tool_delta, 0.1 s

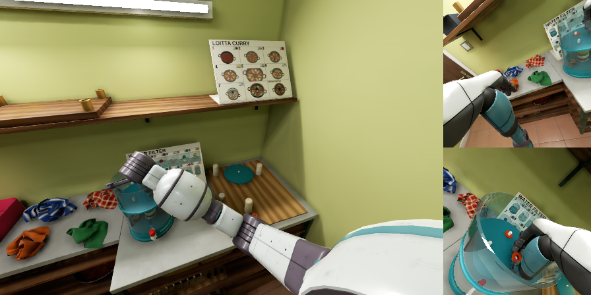R -311 539 521, 8 99 7, -39 -4 92, 20, tips 21 37 153, 34 77 155, 9 77 154. L -588 475 132, 0 100 0, 55 0 -84, 119, tips 21 13 152, 30 -130 154, 6 -130 154. Base. Head -33 31. Camera 762, 0 52 86, 100 0 0

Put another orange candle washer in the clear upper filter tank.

R500500504500500500485t501511497i499493498m500495498 B500500500
